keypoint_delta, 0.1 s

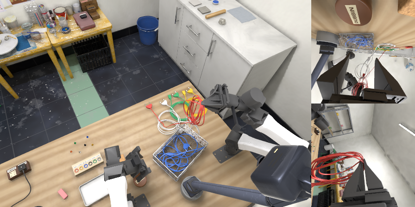R 190 635 433, -96 -29 2, 29 -96 -2, 5. L -30 936 302, 73 53 43, -46 -8 88, 70. Camera 1039, 2 83 56, 100 -2 0

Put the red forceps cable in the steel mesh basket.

R500500500501496500499504500 L507489524498517486495505495
